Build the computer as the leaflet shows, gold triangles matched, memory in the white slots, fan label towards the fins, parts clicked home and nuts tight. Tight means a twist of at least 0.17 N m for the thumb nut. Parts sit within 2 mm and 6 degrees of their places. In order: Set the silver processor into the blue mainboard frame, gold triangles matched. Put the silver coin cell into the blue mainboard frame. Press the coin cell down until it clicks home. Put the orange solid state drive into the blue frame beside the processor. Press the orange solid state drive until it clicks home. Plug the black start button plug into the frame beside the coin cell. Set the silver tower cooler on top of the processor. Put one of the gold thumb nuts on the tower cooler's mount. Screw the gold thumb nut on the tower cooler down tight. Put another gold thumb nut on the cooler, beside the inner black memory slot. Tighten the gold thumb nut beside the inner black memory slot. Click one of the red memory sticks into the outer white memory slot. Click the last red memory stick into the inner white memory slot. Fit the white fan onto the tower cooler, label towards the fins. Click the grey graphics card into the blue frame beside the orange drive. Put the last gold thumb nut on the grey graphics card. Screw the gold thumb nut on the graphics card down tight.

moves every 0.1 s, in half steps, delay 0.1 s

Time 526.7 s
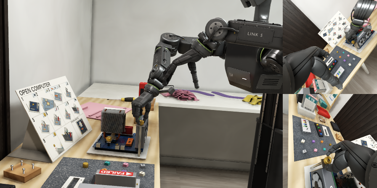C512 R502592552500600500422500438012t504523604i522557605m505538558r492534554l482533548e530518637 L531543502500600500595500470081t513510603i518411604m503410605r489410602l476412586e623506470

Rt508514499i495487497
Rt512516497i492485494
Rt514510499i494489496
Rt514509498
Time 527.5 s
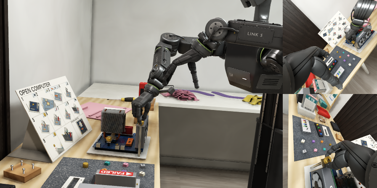C512 R502592552500600500422500438005t505527605i521551605m505538558r492534554l482533548e530518637 L531543502500600500595500470081t513510603i518411604m503410605r489410602l476412586e623506470

Rt511516494
Rt510517494i497485495
hold
Rt503500499i498501500
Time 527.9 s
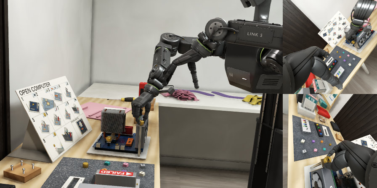C512 R501592552500600500422500438008t511525605i515553605m505538558r492534554l482533548e530518637 L530543502500600500595500470081t513510603i518411604m503410605r489410602l476412586e623506470

Rt503497500i499504500
Rt503496500i500505500
Rt498498500i502503500
Rt491500500i508500500
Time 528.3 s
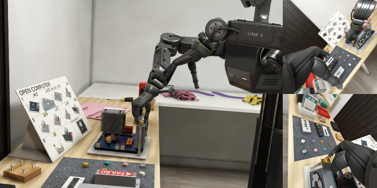C512 R502592552500600500422500438012t513522605i512557605m505538558r492534554l482533548e530518637 L531543502500600500595500470081t513510603i518411604m503410605r489410602l476412586e623506470

Rt486504500i512496500
Rt487506499i512494499
Rt495508499i506492499
Rt505512499i498489498
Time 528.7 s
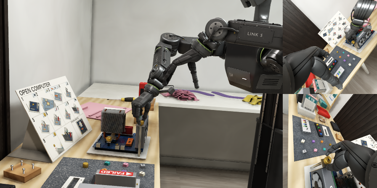C512 R502592552500600500422500438009t501524605i524555605m505538558r492534554l482533548e530518637 L531543502500600500595500470081t513510603i518411604m503410605r489410602l476412586e623506470

Rt512515498i493485496
Rt514510499i493488496
hold
Rt513510498
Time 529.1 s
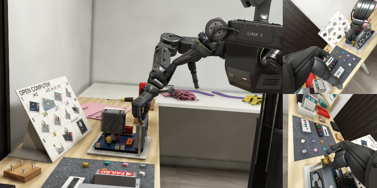C512 R502592553500600500422500438001t502530605i524549605m505538558r492534554l482533548e530518637 L531543502500600500595500470081t513510603i518411604m503410605r489410602l476412586e623506470

Rt513511497i494489495
Rt513512496i494489494
Rt514513495i494488494
hold
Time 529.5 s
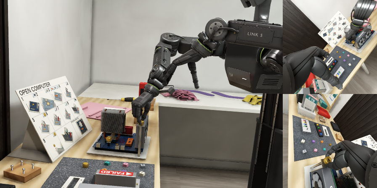C512 R502592552500600500422500438003t503529604i520551605m505538558r492534554l482533548e530518637 L531543502500600500595500470081t513510603i518411604m503410605r489410602l476412586e623506470

Rt515515495i497487495
Ri498486495
Rt511498501i496502500
Rt511496501i496504500
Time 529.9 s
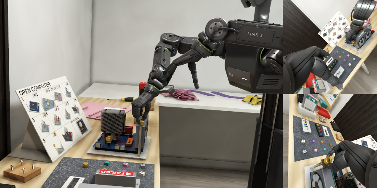C512 R502592552500600500422500438005t504527604i516553605m505538558r492534554l482533548e530518637 L531543502500600500595500470081t513510603i518411604m503410605r489410602l476412586e623506470

Rt509494501i498506500
Rt503496500i500504500
Rt494498500i505501500
Rt488502500i511497500
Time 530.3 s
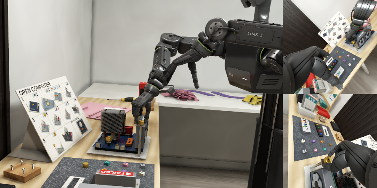C512 R502592552500600500422500438014t513521605i513559605m505538558r492534554l482533548e530518637 L531543502500600500595500470081t513510603i518411604m503410605r489410602l476412586e623506470

Rt487506500i513494500
Rt492508499i509493499
Rt501511499i501491498
Rt509514498i494487496
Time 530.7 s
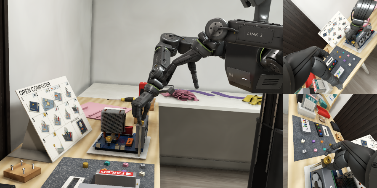C512 R501592552500600500422500438005t500527605i527552605m505538558r492534554l482533548e530518637 L531543502500600500595500470081t513510603i518411604m503410605r489410602l476412586e623506470

Rt512515497i492485495
Rt513510499i494489497
Rt513510498
Rt513511497i494489495
Rt513512496
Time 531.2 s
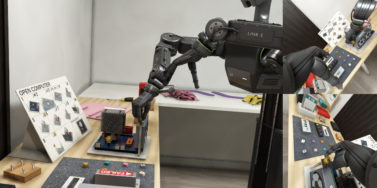C512 R502591552500600500422500438001t503529605i523549605m505538558r492534554l482533548e530518637 L531543502500600500595500470081t513510603i518411604m503410605r489410602l476412586e623506470

Rt513513495i494488494
Rt514514495
Rt514515495i496487494
Rt514515495i496486495
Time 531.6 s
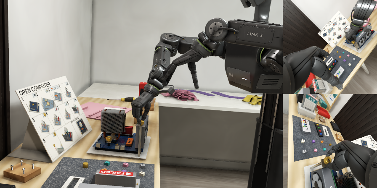C512 R501592552500600500422500438004t503528604i519551605m505538558r492534554l482533548e530518637 L531543502500600500595500470081t513510603i518411604m503410605r489410602l476412586e623506470

hold
Rt510512497i498488496
Rt509502499i500497498
Rt508494500i499505499
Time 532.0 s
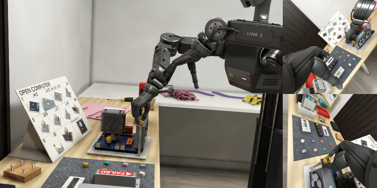C512 R501592553500600500422500438005t506527604i513553605m505538558r492534554l482533548e530518637 L530543502500600500595500470081t513510603i518411604m503410605r489410602l476412586e623506470

Rt508494501i499505500
Ri499504500
Rt501498500i500502500
Rt499499500i501501500
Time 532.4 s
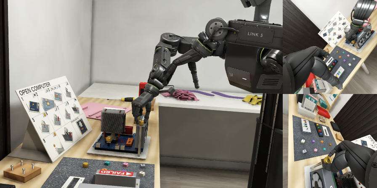C512 R502592552500600500422500438014t513522605i512558605m505538558r492534554l482533548e530518637 L531543502500600500595500470081t513510603i518411604m503410605r489410602l476412586e623506470

Rt500500501i500499500
Rt499500500i500500501m500500501
Rt500499500m500500502r500500501l500500501
Rr500500502l500499502
R502498502496500500500t500497500i500502500m500500502
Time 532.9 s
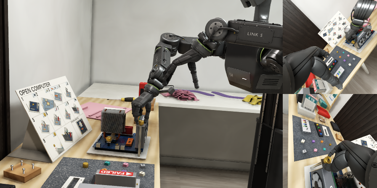C512 R502592552500600500422500438015t513520605i513559606m505538559r492534554l482533548e530518637 L531543502500600500595500470081t513510603i518411604m503410605r489410602l476412586e623506470

R500498504487500490500r500500501
R499500506478500483500
R497500508470500476500m500500501
R497500510467500474500
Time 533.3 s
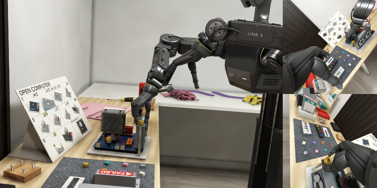C512 R502592552506600493422500438018t513518605i513561606m505538560r492534556l482532550e530519639 L531543502500600500595500470081t513510603i518411604m503410605r489410602l476412586e623506470

R497500510465500472500
R497498510463500472500m500499501
R499500508463500472500
R497500508463500472500e504532537
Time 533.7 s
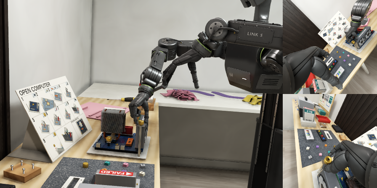C512 R501592553521595475422500438018t513518605i513561606m505537562r492534556l482532550e530524646 L531543502500600500595500470081t513510603i518411604m503410605r489410602l476412586e623506470

R497500508465500474500
R497500508467502476500
R497498506476502483500
hold
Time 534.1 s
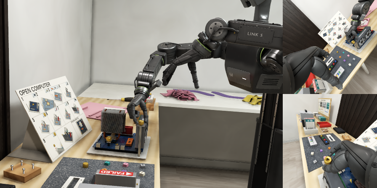C512 R501592553534584458422500438018t513518605i513561606m505537562r492534556l482532550e530529652 L531543502500600500595500470081t513510603i518411604m503410605r489410602l476412586e623506470

hold
hold
hold
hold
hold
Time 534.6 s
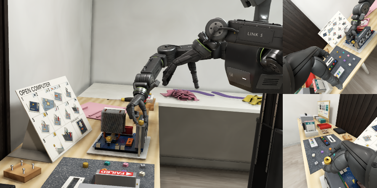C512 R501591553536582455421500438018t513518605i513561606m505537562r492534556l482532550e531532654 L531543502500600500595500470081t513510603i518411604m503410605r489410602l476412586e623506470

hold
R504500502
R506500503
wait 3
Rt500502500i500498500
R502496504t500506500i500494500
hold
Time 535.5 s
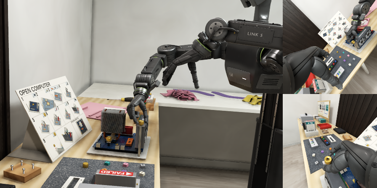C512 R501592553536582455422500438018t513518605i513561606m505537562r492534556l482532550e531532654 L531543502500600500595500470081t513510603i518411604m503410605r489410602l476412586e623506470

Rt500505500i500494500
R502498502t500505500i500498500
Rt500505500
Rt500501499i500496499
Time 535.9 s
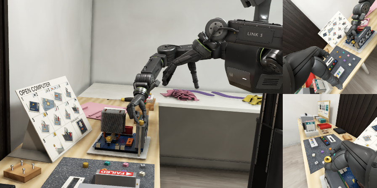C512 R501591553536582455422500438009t513525605i513556606m505537562r492534556l482532550e531532654 L531543502500600500595500470081t513510603i518411604m503410605r489410602l476412586e623506470

Rt501517494i503480493m500500499r500500499l501501499
Rt504532484i507465482m500500497r500500497l501501498
Rt506541474i510458471
R502498502500502500500i509459472m500500497l500500498
R504498504502512500500m500500497r500500498l500500498
R504498504502524500500t507539475r500500498
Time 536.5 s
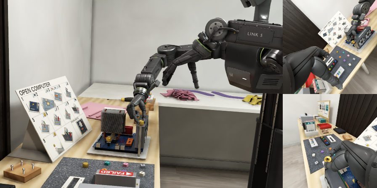C512 R501592553536582455421500438005t512527604i513554605m505537559r492534553l482533548e531532654 L531543502500600500595500470081t513510603i518411604m503410605r489410602l476412586e623506470

R506498505500534500500m500500497r500500498l500500498
R504498502498540500500
R504498504498542500500t507537476i509457471m500500498r500500498l500501498e508540515
R502498504498544502500t508536477m500500498r500500498
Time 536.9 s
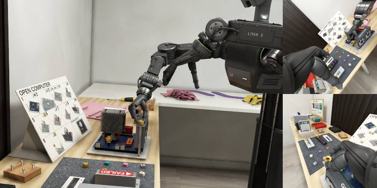C512 R502592553529582451413501450004t511529603i514556605m505537555r492533551l482533546e531531655 L531543502500600500595500470081t513510603i518411604m503410605r489410602l476412586e623506470

R502498504500544502500
R500498504500542502500t511535478m500501498r500501498l500501498
R499498506498532502500
hold
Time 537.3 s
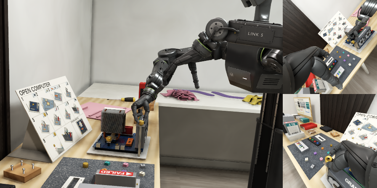C512 R502591553517582446404500470004t507530602i514556606m505537553r492534549l482535544e532538656 L531543502500600500595500470081t513510603i518411604m503410605r489410602l476412586e623505470

Rt514535478i509456470r499501499
R497500506500504500500
R500500500i510457472
hold
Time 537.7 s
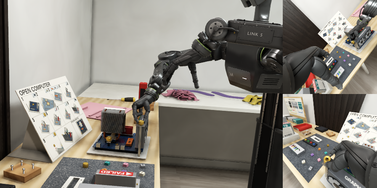C512 R502591554512582444402500479004t510529603i513555605m505538553r491535547l482535543e533541657 L530543502500600500595500470081t513510603i518411604m503410605r489410602l476412586e623505470

hold
R500500498500488500500t511537477i510458473r500501500
R498500498500476500500e492474497
R498500498500466500500
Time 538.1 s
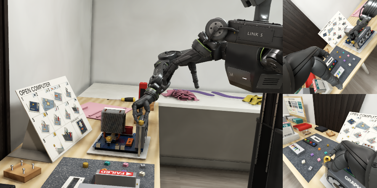C512 R502591554513582444403500478004t510529603i513555605m505538553r491535547l482535543e533540656 L531543502500600500595500470081t513510603i518411604m503410605r489410602l476412586e623506470

R496498498500466500500
R498498498500474500500
hold
hold
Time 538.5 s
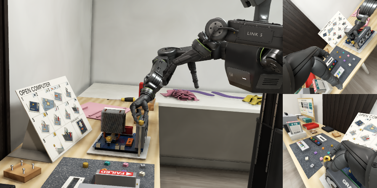C512 R501592554522582447408500462005t513529603i513555605m505538553r491536547l482535543e532535656 L531543502500600500595500470081t513510603i518411604m503410605r489410602l476412586e623506470

hold
hold
hold
R502498500500500500500
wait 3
Rt505525488i505472488
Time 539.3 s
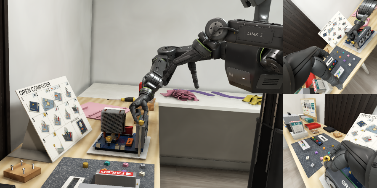C512 R501592554523582448409500460005t514529603i513554605m505538552r491536547l482535543e531534656 L531543502500600500595500470081t513510603i518411604m503410605r489410602l476412586e623506470

Rt501505499i501495499
Rt500499500i500501500
Ri500502500
Rt500500499i499502500
Rt501499499i500502500
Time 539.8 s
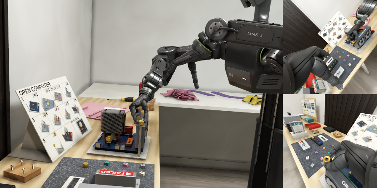C512 R501592554523582448409500459009t513525604i513557605m505538552r491536547l482535543e531534656 L531543502500600500595500470081t513510603i518411604m503410605r489410602l476412586e623506470

Rt500491500i500507500m500499503r500500501l500499502
Rt500490500i500508500m500500505r500497503l500499503
Rt499492501i500505500m500500506r500498505l501498504
Rt499498500i500500501m500500505r500499503l501499504
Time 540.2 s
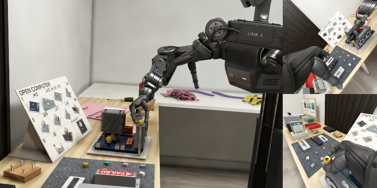C512 R501592554523582448409500459020t513518604i512564605m505537556r491534549l482534545e531534656 L531543502500600500595500470081t513510603i518411604m503410605r489410602l476412586e623506470

Ri500497500m500500504r500500502l500500503
Rt500501500m500499504r500500502l500500502
hold
Rr500500502l500500501
Rr500500502l500500501
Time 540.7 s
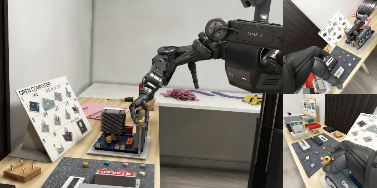C512 R501592554523582448409500459019t513517604i513561605m505536562r492534554l482533549e531534656 L531543502500600500595500470081t513510603i518411604m503410605r489410602l476412586e623506470

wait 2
R502500498500484500500i500499500r500500501l501500501
R502500496500470500500t500508499i501491499m500500499r500501500l501500500
R499498494498460500500t500501500i500499500m500501500r500500501l501500501e490448465
R496496496498460500500t501509498i501491498m500500499r500500499l500500499
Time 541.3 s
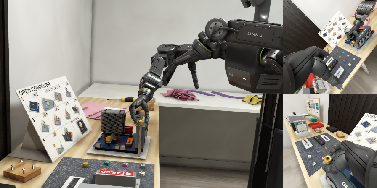C512 R502592553528582451413501451015t513520604i513558605m505536562r492534555l482533550e531532655 L531543502500600500595500470081t513510603i518411604m503410605r489410602l476412586e623506470

R496494498498470502500t500497501i500503501m500500501r500500501l500499500
R500494500498482502500i500503501
R502494502i499505501
hold
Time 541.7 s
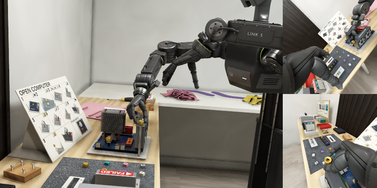C512 R501592553536582455422500438016t513519604i513560606m505536562r492534556l482532550e530528652 L531543502500600500595500470081t513510603i518411604m503410605r489410602l476412586e623506470

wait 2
R504500502r500500499
hold
R506500505
R506498505
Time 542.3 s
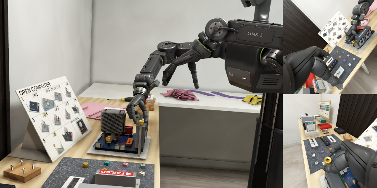C512 R501591553536582455422500437018t513518605i512561606m505536563r492534555l482532550e530529652 L531543502500600500595500470081t513510603i518411604m503410605r489410602l476412586e623506470

hold
hold
hold
Rt500506500i500494500
hold
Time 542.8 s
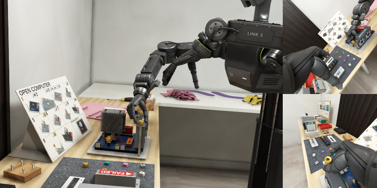C512 R502591553536582455422500437018t513518605i512561606m505536563r492534555l482532550e530528652 L531543502500600500595500470081t513510603i518411604m503410605r489410602l476412586e623506470

Rt500506500i500493500
Rt500505500i500497500
Rt500505500
Rt500505499
